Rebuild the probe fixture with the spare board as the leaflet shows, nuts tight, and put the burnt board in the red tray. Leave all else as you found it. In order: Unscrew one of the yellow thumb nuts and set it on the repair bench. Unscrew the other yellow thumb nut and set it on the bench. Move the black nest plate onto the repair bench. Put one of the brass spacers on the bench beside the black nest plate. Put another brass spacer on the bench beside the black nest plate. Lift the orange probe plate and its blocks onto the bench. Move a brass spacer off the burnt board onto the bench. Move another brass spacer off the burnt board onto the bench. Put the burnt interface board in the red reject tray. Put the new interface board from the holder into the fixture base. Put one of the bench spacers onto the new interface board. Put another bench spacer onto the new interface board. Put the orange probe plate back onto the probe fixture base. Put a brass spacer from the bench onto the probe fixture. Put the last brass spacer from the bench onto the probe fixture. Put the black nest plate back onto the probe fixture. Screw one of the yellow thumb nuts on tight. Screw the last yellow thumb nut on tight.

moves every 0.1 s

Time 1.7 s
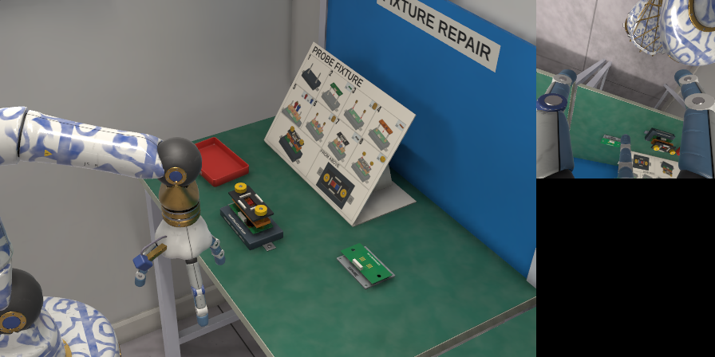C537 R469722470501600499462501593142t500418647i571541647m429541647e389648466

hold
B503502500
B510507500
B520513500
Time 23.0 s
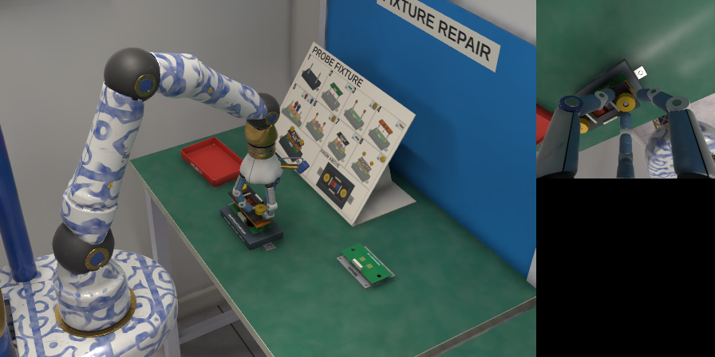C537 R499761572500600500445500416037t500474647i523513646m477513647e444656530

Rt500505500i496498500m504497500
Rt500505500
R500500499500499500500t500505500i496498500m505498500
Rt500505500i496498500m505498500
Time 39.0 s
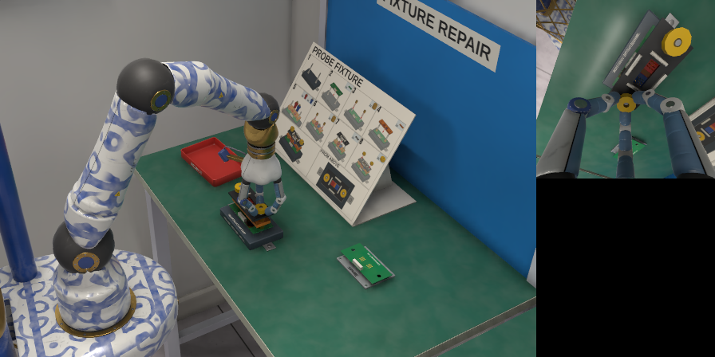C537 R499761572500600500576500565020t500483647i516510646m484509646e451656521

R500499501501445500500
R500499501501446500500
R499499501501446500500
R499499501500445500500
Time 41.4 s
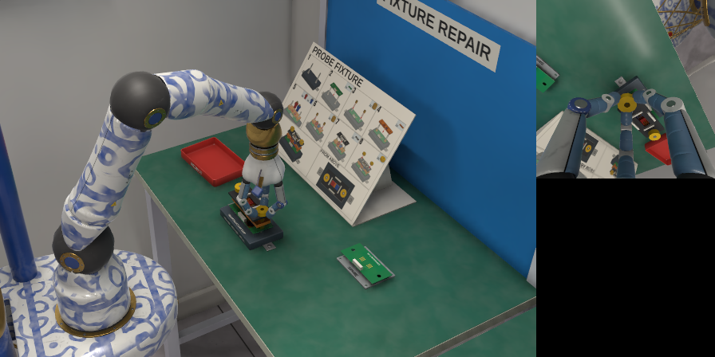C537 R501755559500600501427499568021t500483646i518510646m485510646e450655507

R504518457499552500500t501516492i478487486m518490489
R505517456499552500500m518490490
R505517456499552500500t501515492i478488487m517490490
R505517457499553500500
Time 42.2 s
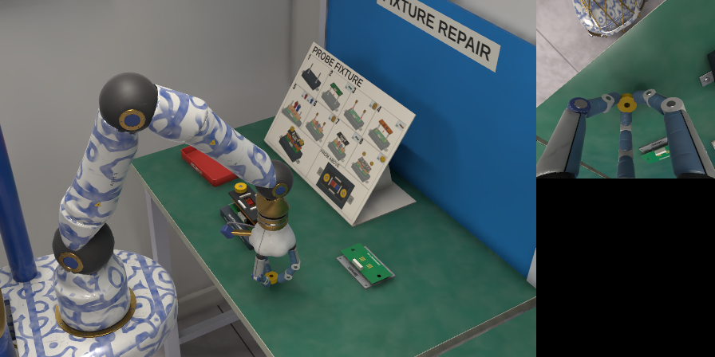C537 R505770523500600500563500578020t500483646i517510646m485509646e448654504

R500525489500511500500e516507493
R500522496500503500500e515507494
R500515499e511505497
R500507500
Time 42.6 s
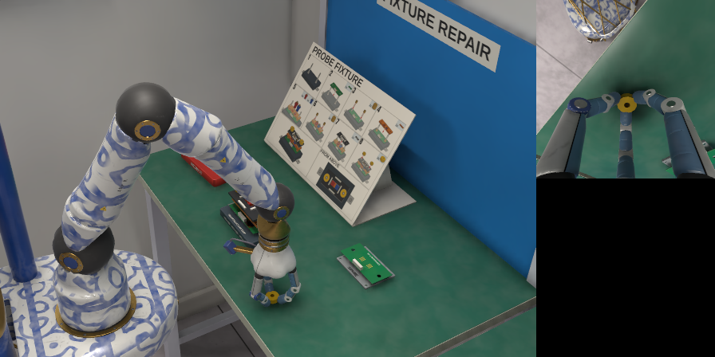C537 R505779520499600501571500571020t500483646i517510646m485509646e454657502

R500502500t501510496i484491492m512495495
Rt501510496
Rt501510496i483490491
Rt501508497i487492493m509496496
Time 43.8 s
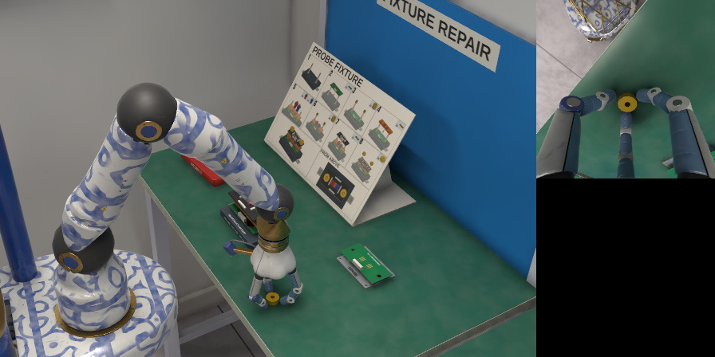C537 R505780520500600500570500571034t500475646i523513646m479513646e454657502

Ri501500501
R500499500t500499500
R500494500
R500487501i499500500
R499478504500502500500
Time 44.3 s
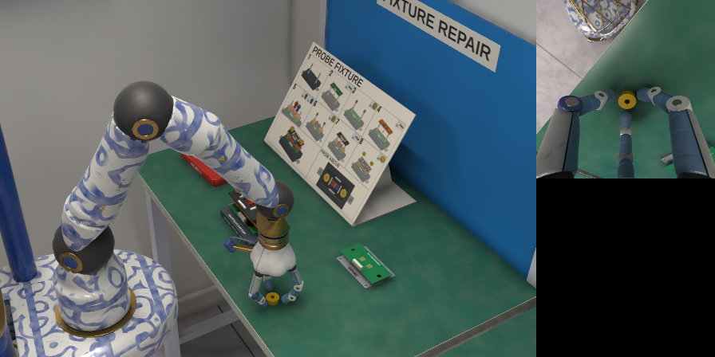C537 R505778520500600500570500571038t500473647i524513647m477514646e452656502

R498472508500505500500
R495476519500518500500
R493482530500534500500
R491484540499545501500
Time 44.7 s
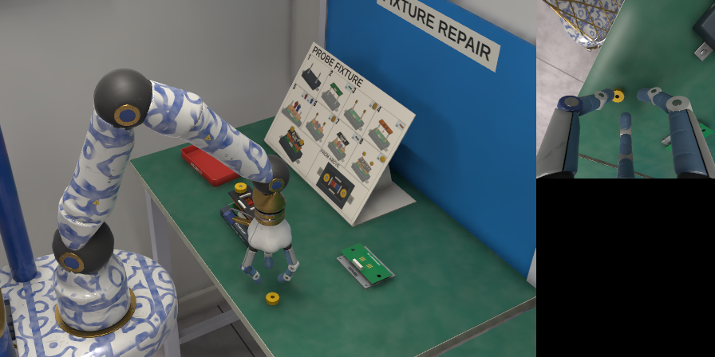C537 R503767528501600500587499549038t500473647i523514647m477514646e444652506

R489484545500551501500
R488484548500554500500
R488484548500555500500
R488485548500555500500
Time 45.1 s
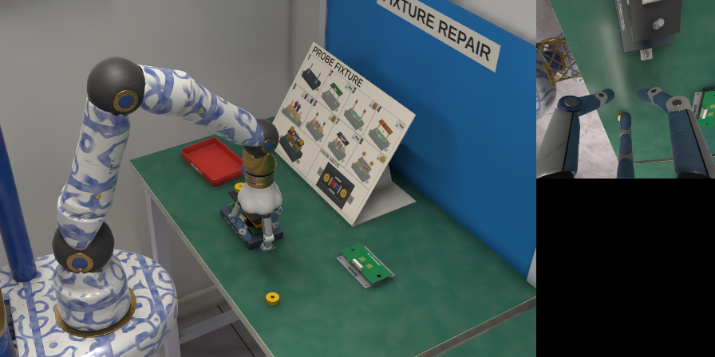C537 R498760549501600499596499472038t500473647i523514647m477514646e440652514

R488486548500555500500
R488488549501555500500
R488491549501554500500
R488493550500555501500
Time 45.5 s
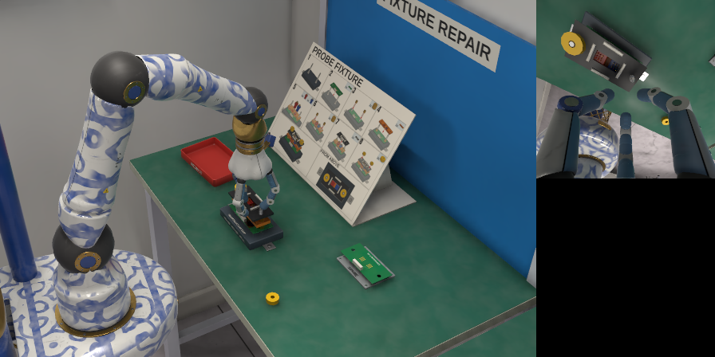C537 R493754570501600500545499411038t500473647i523514647m477514646e441653521

R488494549500554500500
R489496543500547500500e508507518
R491499535501538500500
R495509523501525500500
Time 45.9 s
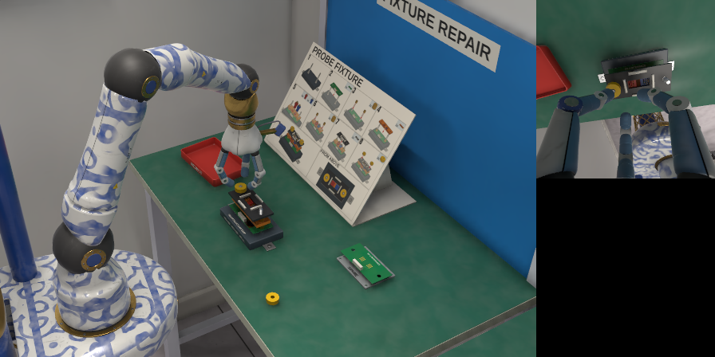C537 R488753589500600500476499403038t500473647i523514647m477514646e444656530

R496518514500513500500
R499519506
R500516501
R500509499
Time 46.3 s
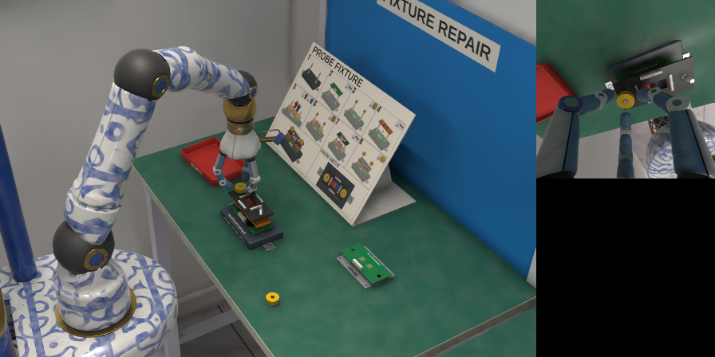C537 R487760593500600499465499406038t500473647i523514647m477514646e447658534

hold
hold
Rt500503500i497498500m502499500
Rt500505500i495497500m504498500
Rt500505500
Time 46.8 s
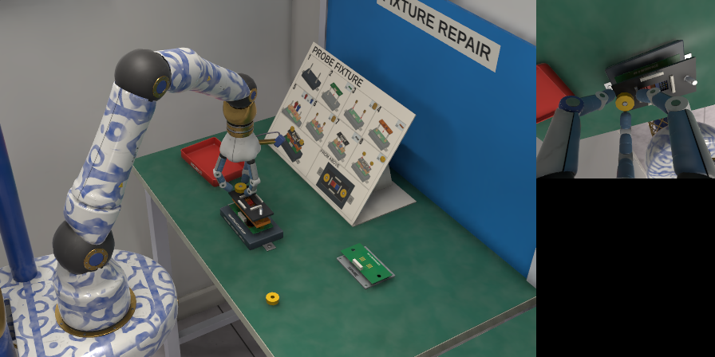C537 R487761593500600500465500406034t500475647i522513647m478513646e447658534

Rt500505500i499499500m504497500
Rt500505500m504497500
Rt500503500m504497500
Rt500500499m504498500
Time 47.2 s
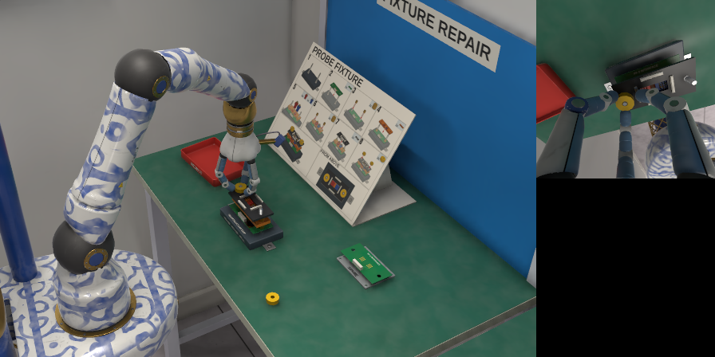C537 R487761593500600500465500406028t500479647i521513647m482510647e447658534

Rt500504498i495497498m503498498
Rt500510496i488493495m510494495
Rt500514494i483490492m514492492
R499500500500498500500t500513495
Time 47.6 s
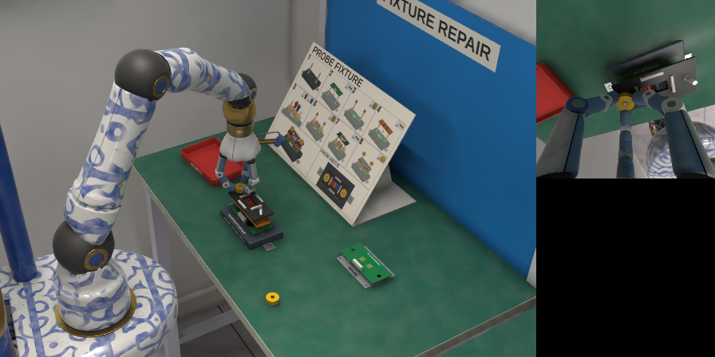C537 R487761593500600500465500406021t500481646i516509645m484510646e447658534

R499500500500487500500t500514494m515491491
R499500500501473500500t500513494m514491492
R500500500501459500500t500514493i487493493m516490491
R500499499500450500500t500516493i485492492m517488490
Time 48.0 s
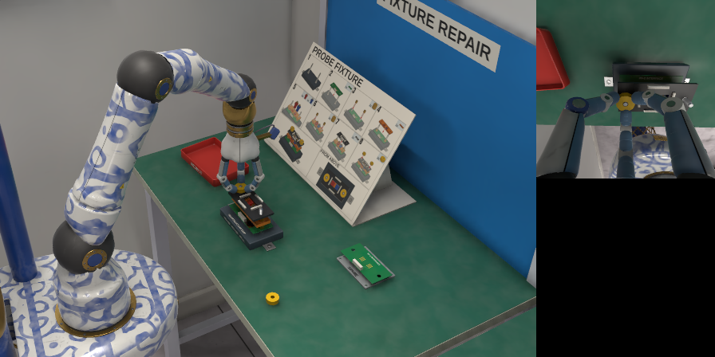C537 R487761593500600500512500401021t500481646i516509645m484510646e449659533

R499499499500447500500t500516492i484491491m518487489
R499499499501446500500e510502492
R499499499501446500500
R500499499500446501500
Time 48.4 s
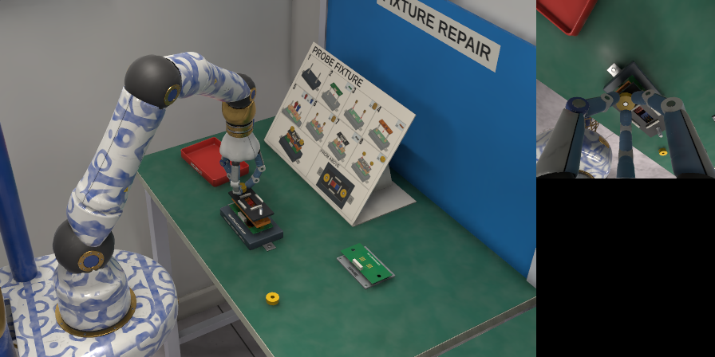C537 R487761593500600500581500441021t500482646i516509645m484510646e452659530

R500499499500446501500
R499499499501446500500
R499499499501446500500e512504491
R500499499500446500500
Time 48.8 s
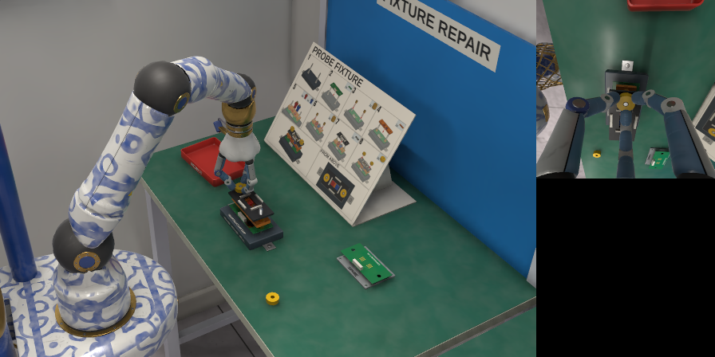C537 R487761593500600500598500519021t500482646i516509645m484510646e457661527

R500499499500446500500
R500499499500446500500i484492491m517486488
R500499499500446501500e515508491
R500499499500446501500
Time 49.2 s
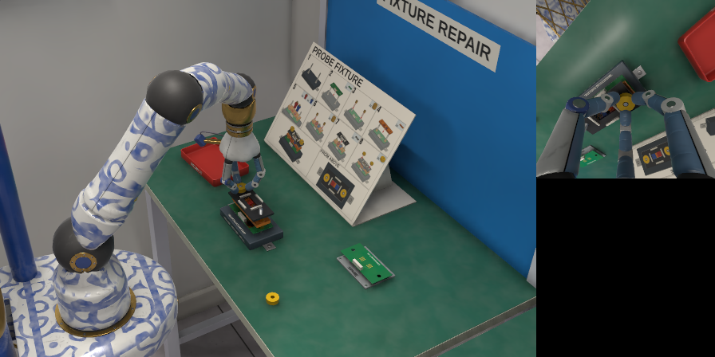C537 R487761593500600500553500585021t500482646i515510645m484509646e462663524

R500499500501446500500
R500499500501446500500e516510490
R500499500500446500500
R500499500500446500500
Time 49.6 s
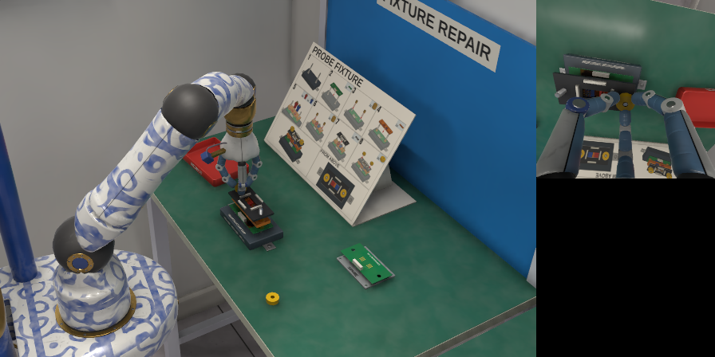C537 R487761593500600500475500597021t500482646i515510645m483509646e469667520

R500499500500446500500
R500499500501446500500e519515491
R500499500501446500500
R500499500500446500500
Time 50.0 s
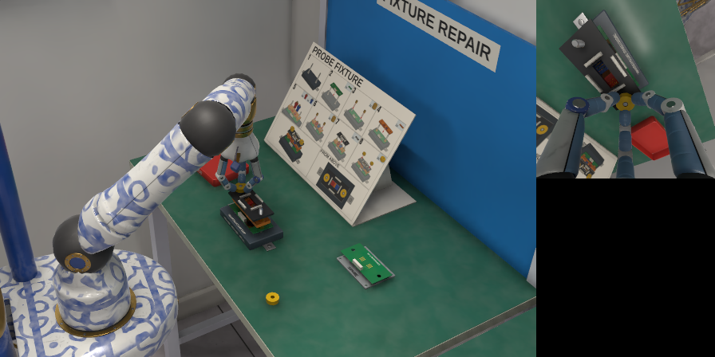C537 R487761593500600500412500547021t500482646i515510645m483509646e476673516

R499499501500446500500
R499499501500448500500e516518494
R499499500500455500500
R499499500500465501500
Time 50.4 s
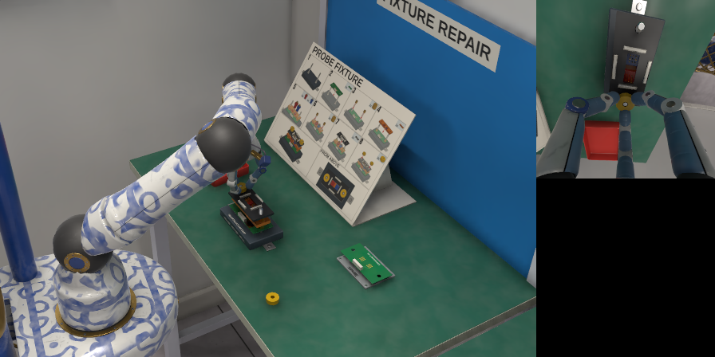C537 R487761593500600500401500483021t500481646i515509645m483509646e483680514

R499499501500481500500t499516493i486491492m519486488
R499499501501494500500
hold
hold
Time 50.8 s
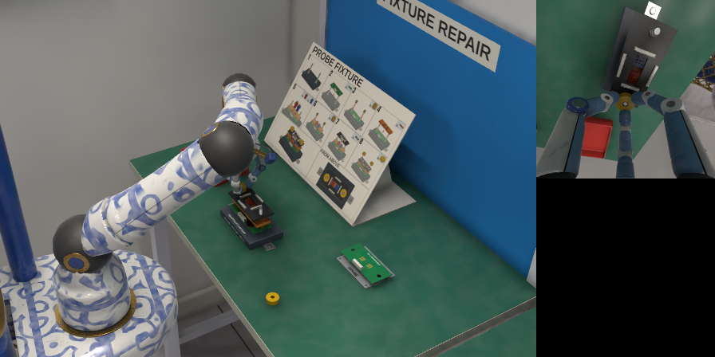C537 R487761593500600500406500467021t500481646i515509645m483509646e484682513

Rt499512495i489494495m514489492
R499499500500503500500t500504498i496498498m505496497
R499499501500515500500t500499500i501500500m499500500
R499499501499528500500t500499500i501501500m499500500
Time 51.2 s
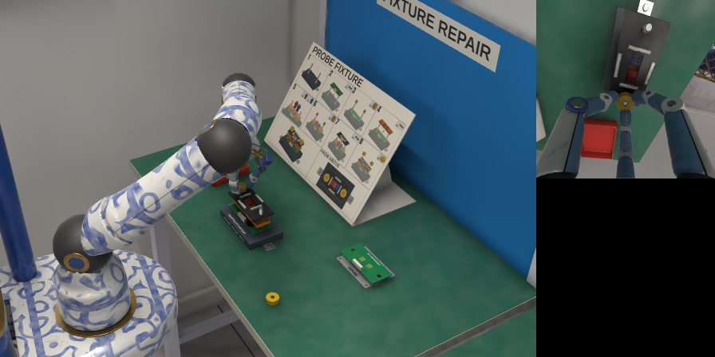C537 R487761593500600500402500481024t500480647i518509645m483510646e483681513

R499499500499541500500t500499500i501501500m498500500e490488504
R500500500500550500500t500498500i500502500m498501500
R500500499500553500500t500495500i503503500m495503500
R500500500500554500500t500495499m495503500
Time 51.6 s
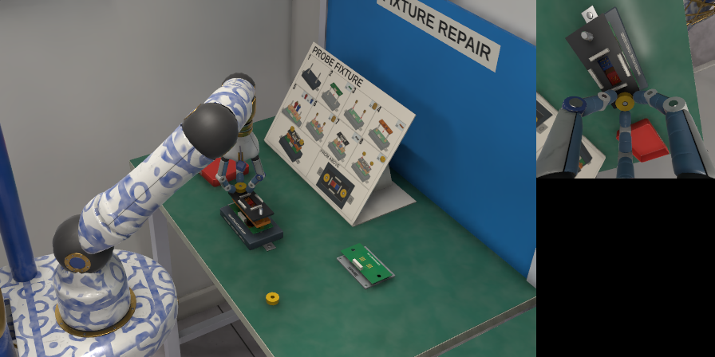C537 R487761593500600500415500553030t500476647i519511646m480511646e477674516

R500499500500554500500i504502501e485486507
R500499500499554500500t500499500m498501501
R500500499499554500500i502501501
R500500500500553500500
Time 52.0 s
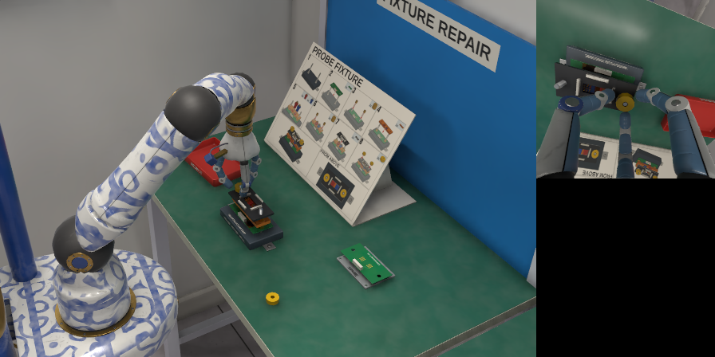C537 R487761593500600500481500598036t500474647i522513646m476513647e470668519

R500500500500554500500m501500500
R501499500500554500500e486492507
R501499500500553500500
R500500499500554500500
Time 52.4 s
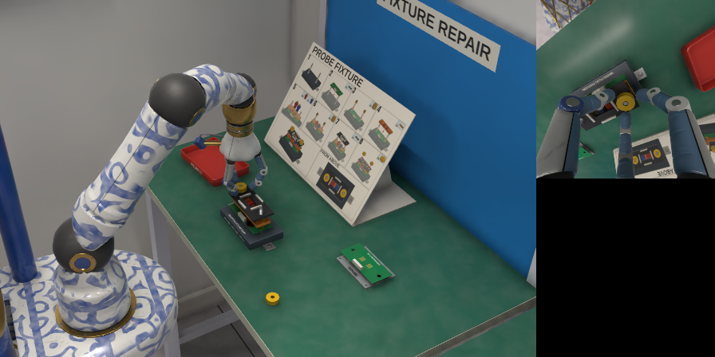C537 R487761593500600500550500587036t500474647i522513647m477513647e463664523

R500500500499554500500
R500500500499553500500
R500500500500554500500e490495507
R500499500500554500500
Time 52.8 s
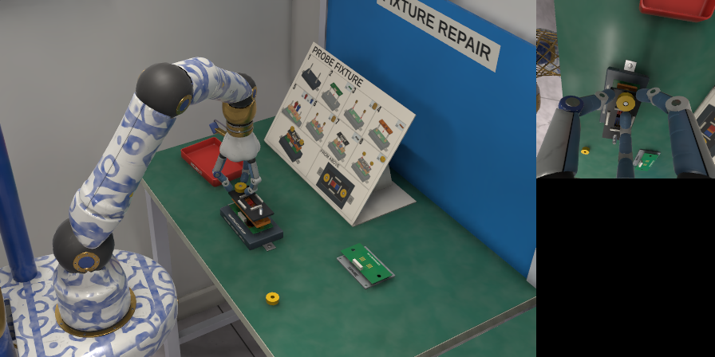C537 R487761593500600500599500513036t500474647i522513647m477513647e457661527

R500499500500554500500
R500500500499554500500
R500500499499554500500
R500500500499554499500
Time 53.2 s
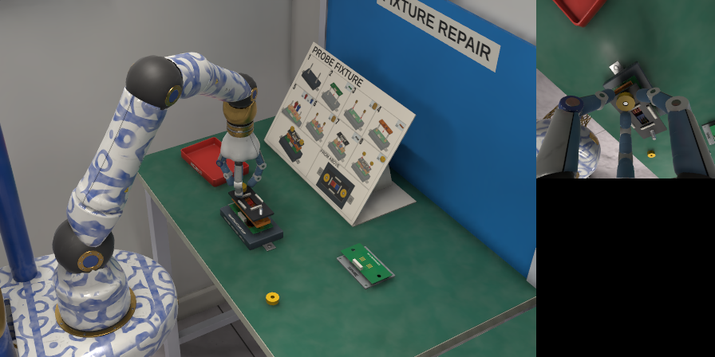C537 R487761593500600500577500436036t500474647i522513647m477513647e453659530

R500499500499554499500e492498505
R500499500500554500500
R500500499500554500500
R499500500499552500500
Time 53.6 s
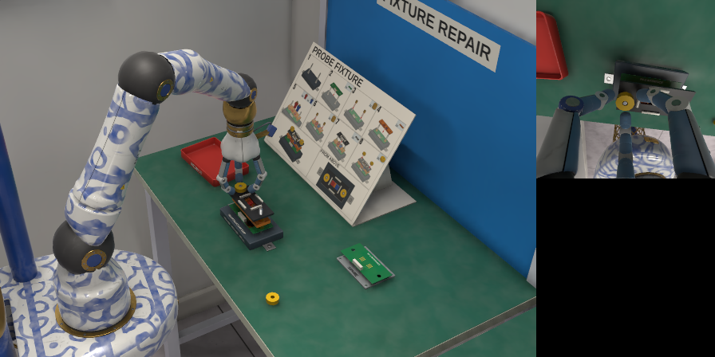C537 R487761593500600500506500400036t500474647i522513647m477513647e449659532

R500500500499544500500
R501500500500534499500
R500499500500519499500
R499499500500506500500
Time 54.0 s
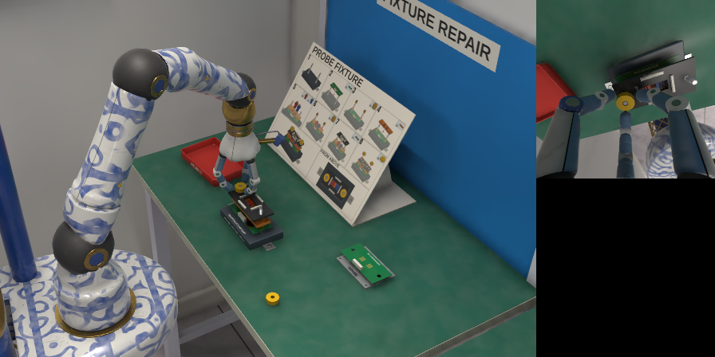C537 R487760593500600500465500406036t500474647i522513647m477513647e447658534

hold
hold
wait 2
R500501500
hold
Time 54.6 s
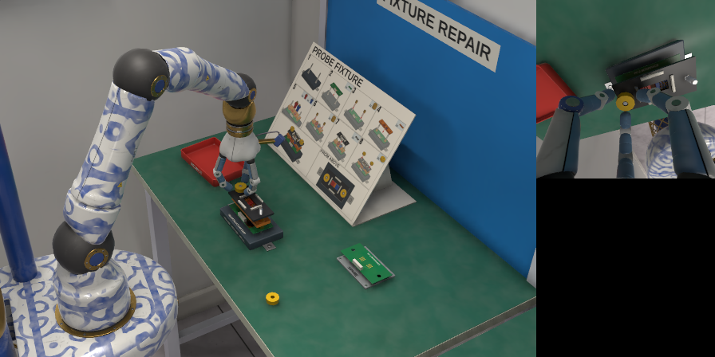C537 R487761593500600500465500406036t500474647i522513647m477513647e447658534

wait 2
Rt500505500i496498500m505497500
R500500499
R500501499500499500500t500505500i496497500
Rt500505500i501500500m505497500
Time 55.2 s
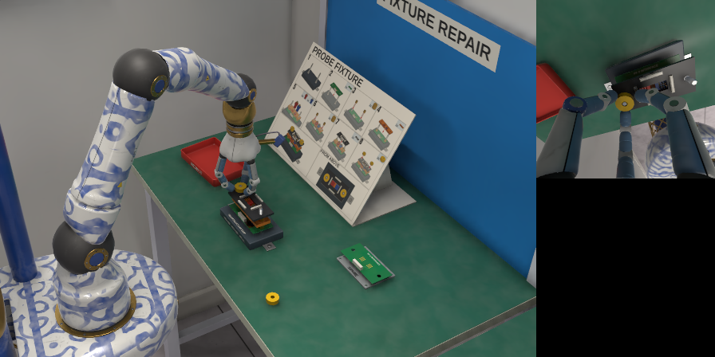C537 R487761592500600500466500406029t500478647i521512647m481511647e447658534

R499501500500499500500t500501500m505497500
R499501500500497500500t500504498i494497498m505497498
R500501500500486500500t500507497i489494496m508496496
R500501500500472500500t500508496i488493495m508496495
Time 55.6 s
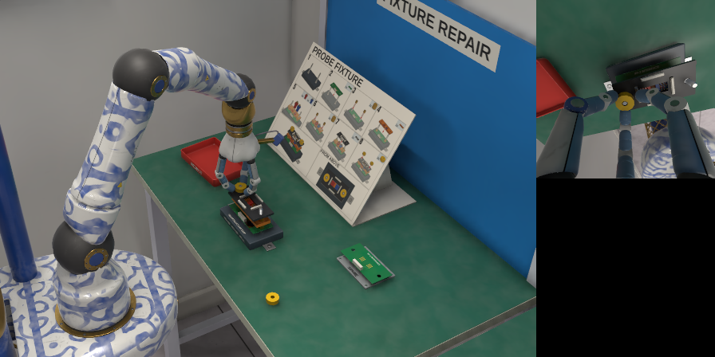C537 R487761592501600500475500403027t500479647i521513647m483509647e447658534

R500501500500459501500t500508497i488491495m510496495e509502494
R500501501500450501500t500509496i489487494m511496495
R501500500501446500500t500510496i491492496m511495494
R500499500501446500500t500511496m512494494
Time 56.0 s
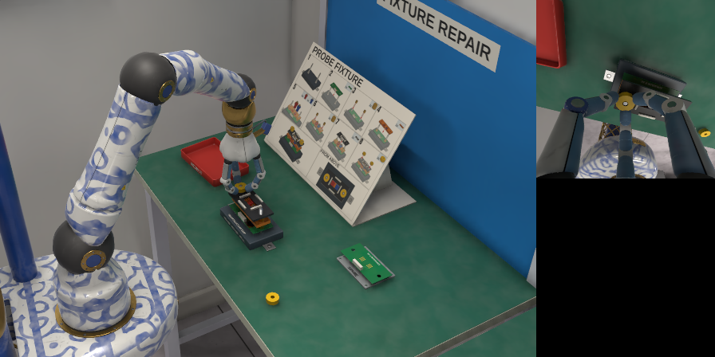C537 R487761593500600499533499406022t500480646i515511645m484509646e450659532

R500500500501446501500i490493495
R500500500501446501500e512503492
R500500500501445500500
R500500500500446500500i490491494m512493493
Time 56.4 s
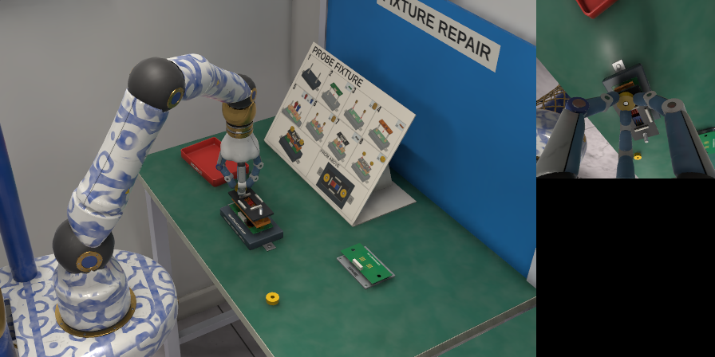C537 R487761592500600500595500469021t500481646i515512645m484509646e454660529

R500500500500446500500
R500500500500446500500e514505491
R499499500500446500500
R499500500500446501500
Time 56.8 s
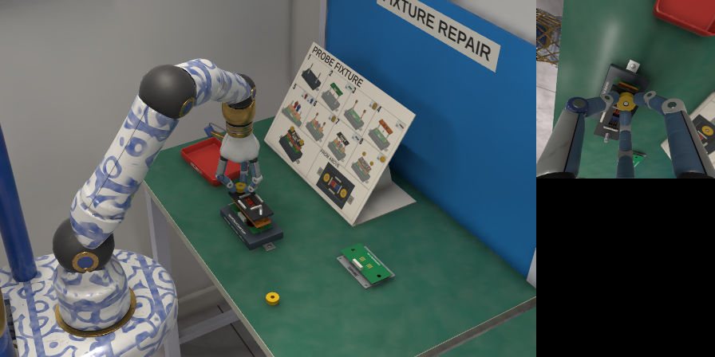C537 R487761593501600500587499549021t500482646i515512645m484509646e459662525

R499499500500447501500
R499499500501447501500
R499500500501446500500e515509490
R498499500500445500500
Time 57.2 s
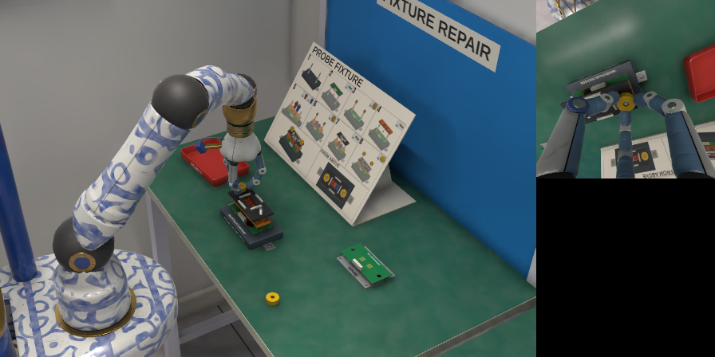C537 R487761593500600500525500597021t500482646i515513645m484509646e465665522

R498499500500446500500
R498500499500446500500e517513490
R498499499501446501500
R499499499500447501500
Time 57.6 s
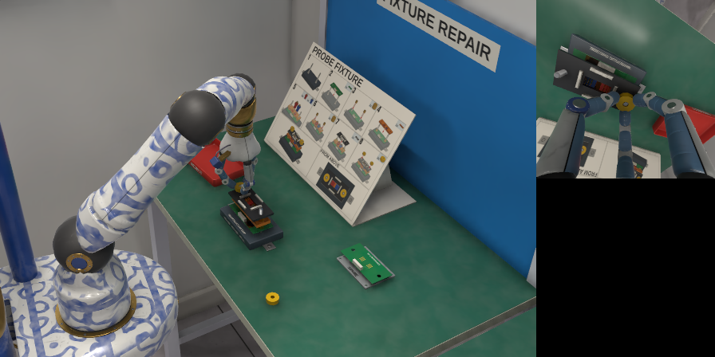C537 R487761593500600500447500585022t500481646i514512645m483509646e473670518

R499499499500445500500
R499499499500446500500
R499499499501447500500e517517493
R499499499501448500500
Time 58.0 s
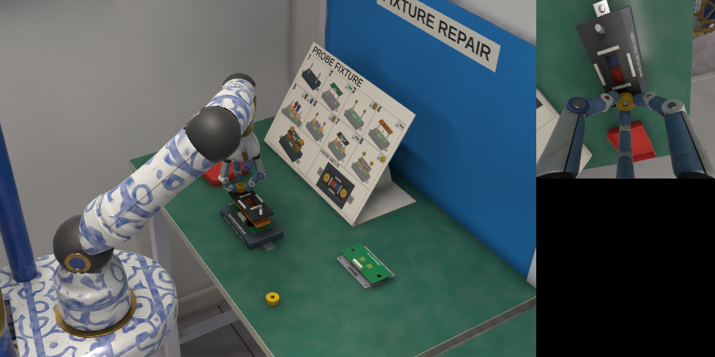C537 R487761593500600500402500519021t500481647i514512645m483509646e480677515

R499499499500455500500
R499499499500465500500
R499499499500481500500
hold
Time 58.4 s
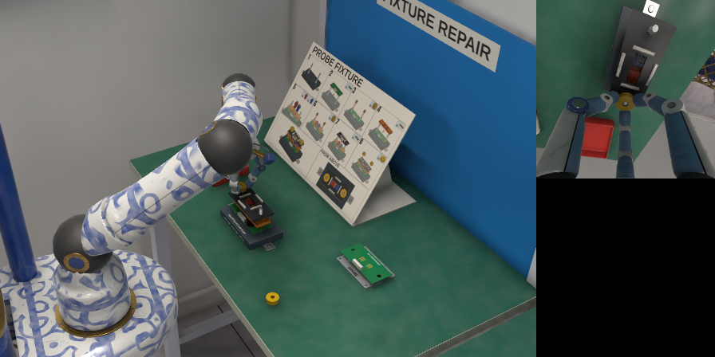C537 R487761593500600500405500469021t500481647i514512645m483508646e484681513

hold
Rt500508496i493493496m510496495
R499499499500503501500t500503499i498498499m504498499
R499499499499514501500t500499500i501500500m499500500e498498501
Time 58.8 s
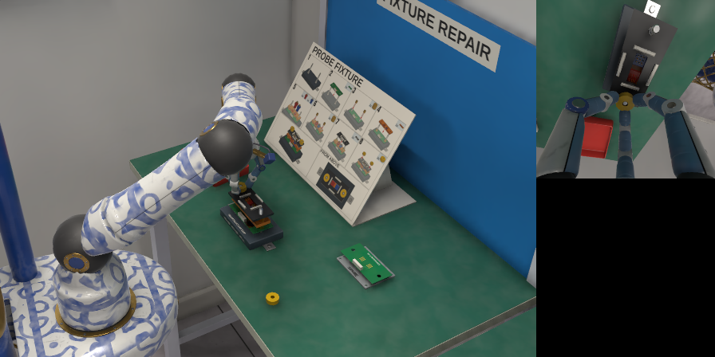C537 R487761593500600500405500468022t500480647i514512645m483508646e484681513

R500499499499528500500t500499500i501501500m499501500
R500500499499541500500t500499500i501501500m498501500
R500500499500550500500t500498500i502502500e487484505
R500500500500554500500t500495499i505502500m496502499
